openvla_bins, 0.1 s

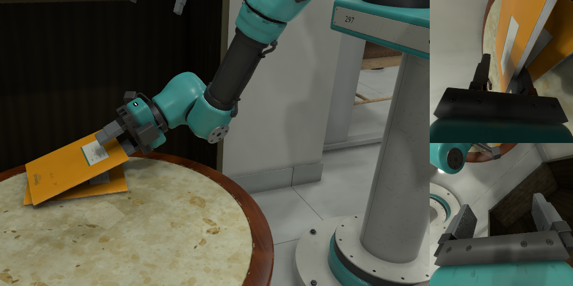R -129 -307 906, -27 95 18, -96 -28 6, 94. L -208 6 819, -82 53 -20, 34 74 58, 36. Camera 973, 3 -89 -45

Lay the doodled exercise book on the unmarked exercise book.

128 128 128 128 128 128 255 128 131 129 133 133 118 163
